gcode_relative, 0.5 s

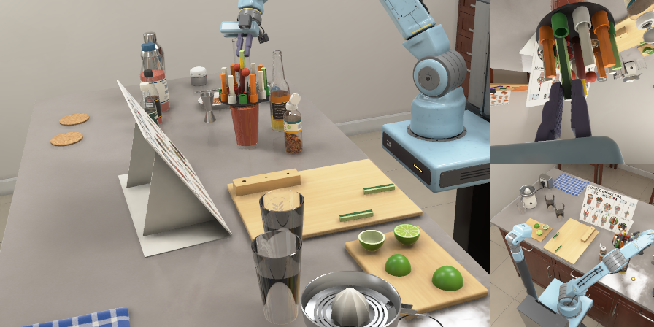R 576 -154 255, 33 56 -76, -86 51 1, 11. Base. Camera 930 1490 714, -18 -89 -43, -97 23 -8

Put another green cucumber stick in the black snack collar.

G91 G1 X1.0 Y0.7 Z-5.4 A0.8 B0.0 C-0.1 S7.2
